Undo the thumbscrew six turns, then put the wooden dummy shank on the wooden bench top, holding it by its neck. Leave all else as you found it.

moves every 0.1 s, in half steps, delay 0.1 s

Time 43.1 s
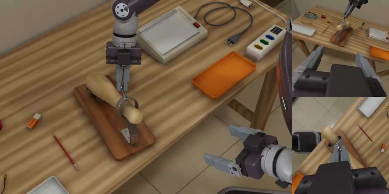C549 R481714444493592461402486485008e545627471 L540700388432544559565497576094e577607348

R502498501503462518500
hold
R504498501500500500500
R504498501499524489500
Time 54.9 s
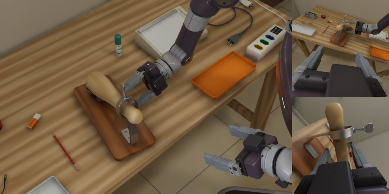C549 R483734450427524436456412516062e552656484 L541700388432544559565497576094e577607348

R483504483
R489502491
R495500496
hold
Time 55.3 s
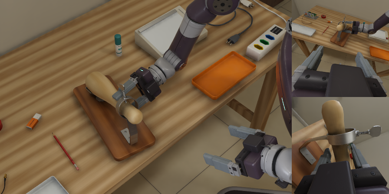C549 R478735446427523436457411517059e550659481 L540700388432544559565497576094e577607348

hold
R502498501500500500460
R502498501500500500460
R503498500500500500460
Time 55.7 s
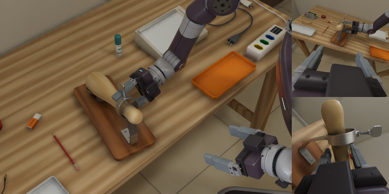C549 R478735446427523436457411517042e550660481 L540700388432544559565497576094e577607348

R503498500500500500490
R503498500500500500490
R503498500500500500490
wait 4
R504496498
R505494497502500501500
R504492498505500504500
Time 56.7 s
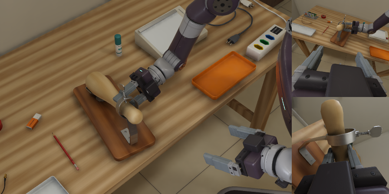C549 R478735446427524436457411517040e550659481 L540700388432544559565497576094e577607348

R503490500509500505500
R500490500512500507500
R497490503514500508500
R498492506512500507500
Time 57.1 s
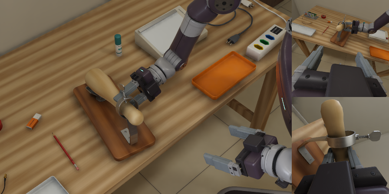C549 R478734445426525438460409512040e551657480 L540700388432544559565497576094e577607348

R499494507509500508500
R501494506506500505500
R500494503505500504500
R502496501
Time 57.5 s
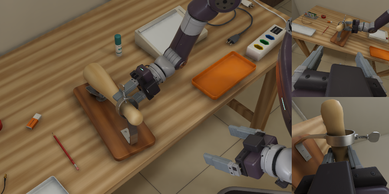C549 R477733446425526439462408507040e551656480 L540700388432544559565497576094e577607348

hold
R503498503
R497500510
R491504521499500502500
R486506530
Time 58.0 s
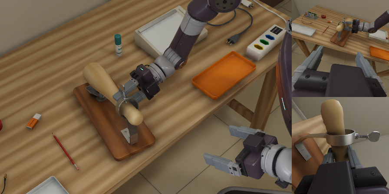C549 R477734447425526439463407506040e551657481 L540700388432544559565497576094e577607348

R484506536
R483508537
R484510539503502500500
R483510540
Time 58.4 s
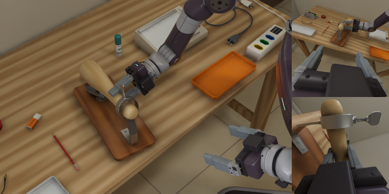C549 R473736454425525438462408508040e549661485 L540700388432544559565497576094e577607348

R480508541
R481508539
R484504539
R492488532
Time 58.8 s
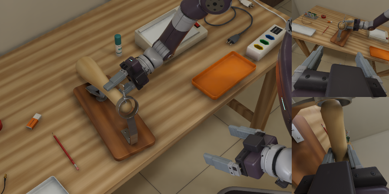C549 R468739462425526439462408508040e548666491 L540700388432544559565497576094e577607348

R502468530505500504500
R517460529505500504500
R532462531
R548468533502502501500
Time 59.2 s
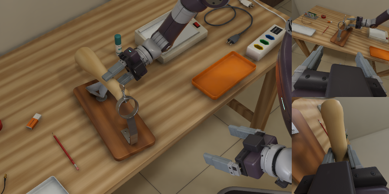C549 R468734470425526440462408507040e549662495 L540700388432544559565497576094e577607348

R560474533502504501500
R571480529500504503500
R578488524499504502500
R581498517500504497500
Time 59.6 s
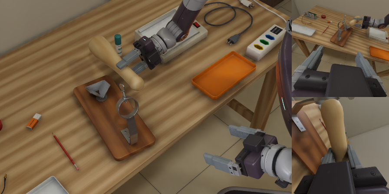C549 R481729477422526443463408508040e555652500 L540700388432544559565497576094e577607348

R582510510502504491500
R573524502500502484500
R561534495497500482500
R543542494497498485500
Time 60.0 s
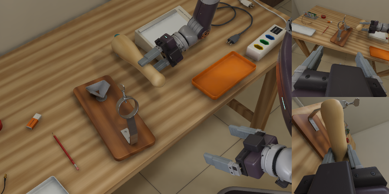C549 R498731480422532446456411510040e561647503 L541700388432544559565497576094e577607348

R528546494500498487500
R514540496501498493500
R507532498501498496500
R504524501504500498500
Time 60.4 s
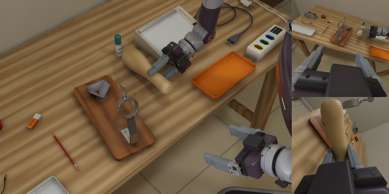C549 R504741479427538443447416512040e561652505 L540700388432544559565497576094e577607348

R504520501507500501500
R504522498513496497500
R503526500518492491500
R502532501523490485500
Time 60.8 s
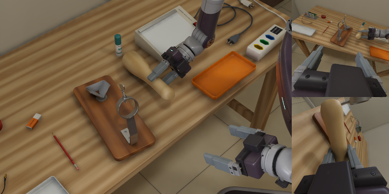C549 R504747479428542444446416507040e560656504 L541700388432544559565497576094e577607348

R504536501526488480500
R504536501528488479500
R503534503526490480500
R504532501526490480500
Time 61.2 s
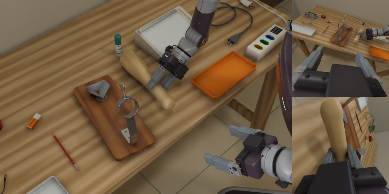C549 R504755479440562449436425485040e558653501 L540700388432544559565497576094e577607348

R504530501526490480500
R504530501526492480500
R502528501526492480500
R503524503525492482500
